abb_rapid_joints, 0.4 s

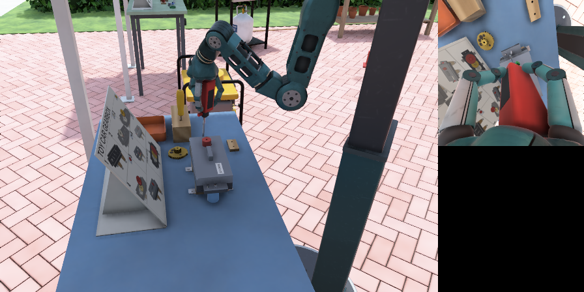R joints -23 2 131 -24 -99 -153, 390 83 231, 0 0 -100, -96 26 0, 35, tips 0 -18 150, 27 16 152, -25 14 152. Torso joints 832. Base. Camera -162 962 727, 41 -74 -54, -87 -50 1
MoveAbsJ [-22.7,2.3,131.4,-23.5,-99.3,-153.1], vmax, fine, tool0;
g_MoveTo 35.3;
Set_thumb [0.0,-17.7,150.1];
Set_index [27.3,15.8,152.0];
Set_middle [-24.8,14.3,151.9];
Set_torso [832.2];
Set_base [0.0,0.0,0.0];

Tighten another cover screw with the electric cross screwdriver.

MoveAbsJ [-22.3,2.0,131.3,-23.3,-98.8,-153.2], vmax, fine, tool0;
g_MoveTo 20.4;
Set_thumb [0.0,4.9,136.5];
Set_index [-7.8,-4.3,130.1];
Set_middle [9.9,-3.5,129.4];
Set_base [0.1,0.0,0.0];
